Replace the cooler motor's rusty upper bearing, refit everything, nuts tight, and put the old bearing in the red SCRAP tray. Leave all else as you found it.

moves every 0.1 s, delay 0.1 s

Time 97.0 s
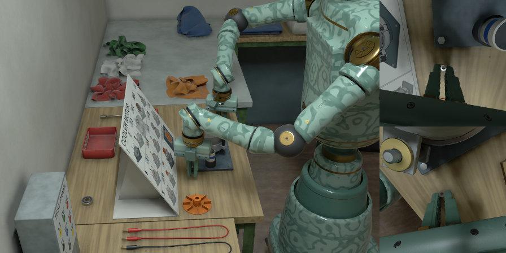C532 R527736617501600500402501520009e544653682 L501736544500600500598500480009e567681515

R500505499 L501505500
R500504500 L501504500
R501503500 L500504500500500501500
R501502500
hold
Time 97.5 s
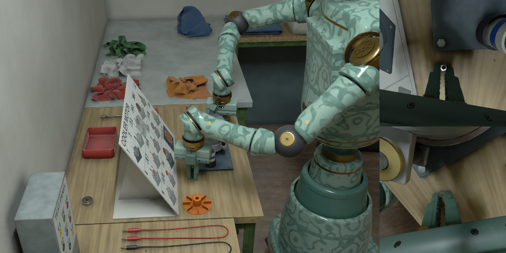C532 R527738617500600500402500520009e545656681 L501739544499600500598501480009e568682515

L501501500
hold
R500500500 L500500500
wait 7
R500500500500500500515 L500500500500500500515
hold
hold
hold
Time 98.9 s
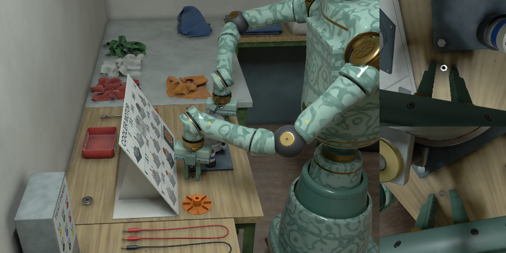C532 R527739617501600500402501520024e545656681 L501739544500600500598500480024e568682515

R501499500
R501495500 L501494500
R500488501 L501487500
R500479501 L501478500
R500472500 L502470500
R499465499500499500500 L503462501500499499500
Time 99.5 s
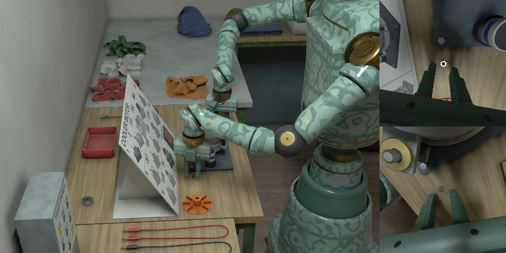C532 R527733617501600500402501520024e544653683 L501734544499600500598501480024e567681514

R498458498500498500500 L504455503500497499500
R493456495500494500500 L510454509500492499500
R486458491500488500500 L517457517500487499500
R479466485500482500500 L524466524500481499500
R471474480500476500500 L530477530501475499500
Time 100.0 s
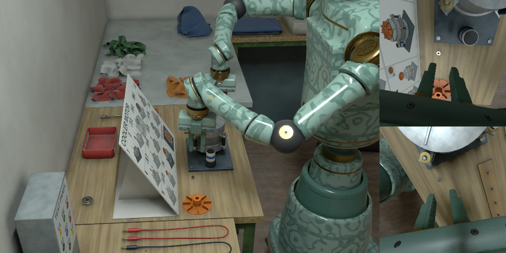C532 R524711614500600499401500510024e542639683 L505710548499600500600501491024e563673509

R467483477500472500500 L534488532501472499500
R466491476500472501500 L535495533501472499500
R470497479500475501500 L531499531501475498500
R475500483500479501500 L526500526501479498500
R481501487499484501500 L520500520500484499500
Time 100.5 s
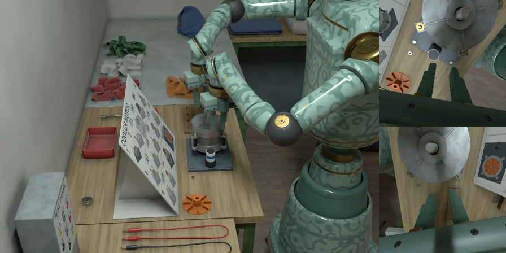C532 R506703602501600500408501462024e538639667 L522703565499600500592501539024e560665506

R487501491499489501500 L513500513500490499500
R492500495500493501500 L508500508501494499500
hold
R500500500500500501500
hold
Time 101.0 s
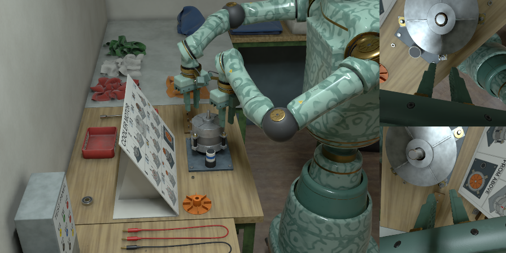C532 R500703598501600500417501445024e538641660 L528704572500600500583500556024e558663508

R501500500500500500492 L501500500500500500492
R501503500500500500500 L500503500
R501508499 L499507500e503509503
R501513500 L499512501
R501516500 L499516501
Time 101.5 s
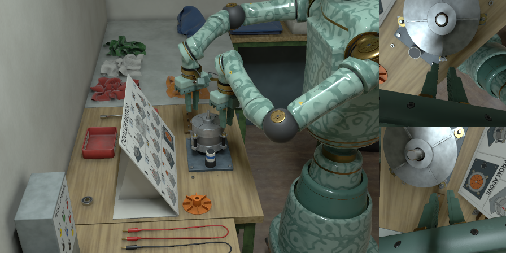C532 R500705598500600500417500445016e538642660 L528705572500600500583500556016e559665508

R501516500 L499515500
R501513500 L500512500
R500509500 L501509500
R501506500 L501505500
L500502500
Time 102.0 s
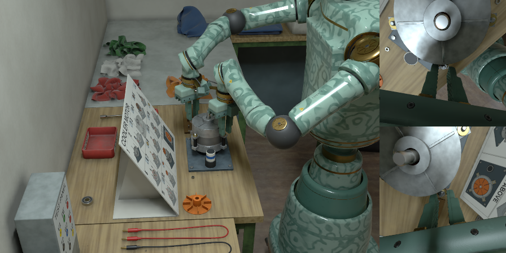C532 R500712598500600500417500445016e539647659 L528713572500600500583500555016e562671510

R500500500
hold
hold
R501499500500500500484 L501500500500500501484
hold
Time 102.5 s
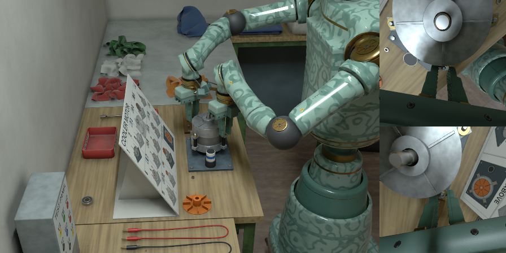C532 R500713598500600500417500445016e539647659 L528713572500600500583500556014e562671510

R500499501500499500500 L501499500500499500500
R499500501500494501500 L501499500500494500500
R499500500500486501500 L501500500500486500500
R499500500500473500500 L502500501500473499500e499497499
R498500499500462500500 L502500501500462499500
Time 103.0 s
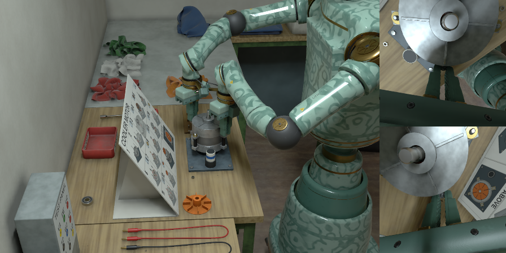C532 R500713598500600500427500432009e539648659 L528713572499600500573500568009e562671509

R498500499499457501500 L502500502500458500500
R498500498499459501500 L502500502500459500500
R499500499500475501500 L501500501501475499500e499498499
R499500500500492501500 L501500500501492499500
L501500500500499500500
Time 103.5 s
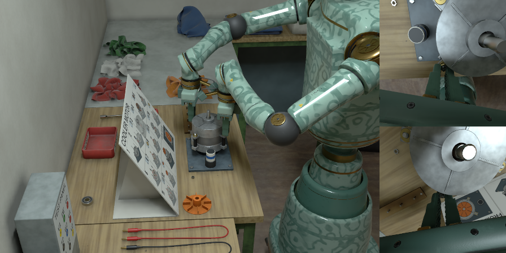C532 R500713597501600500480500402009e540651657 L528713573500600500520500598009e560667509

hold
R499500500499502501510 L501500500500502500510
R499500500500509501505 L501500499500509500505
R500500501500519500500 L501500499500519500500
R502499501500536500500 L499499498499536500500e503507502
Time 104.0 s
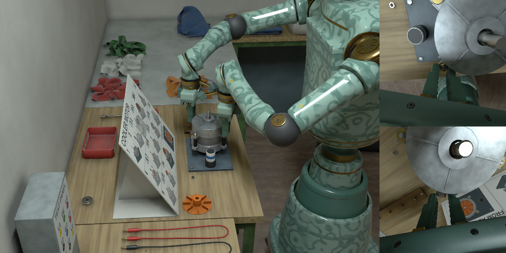C532 R499712597499600500471500404014e540651658 L528713573500600500529500596014e560668509

R502501502500551499500e498491504 L498500498499551500500
R502499502500557499500 L498499498499557500500
R503499502501554500500 L498499498499554501500
R503499501501534500500 L499500499500534501500e504508503
hold
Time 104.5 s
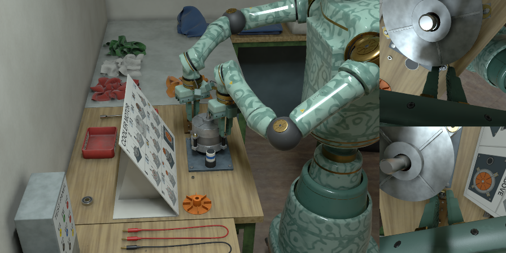C532 R500713598500600500407500464014e539647659 L527713571500600500593500536014e562672510

hold
R500500501500500500500
R500500500500499500486 L501499501500499500486
R500500500500492500500 L501499501500492500500
R500500500499481500500 L501499501500481499500
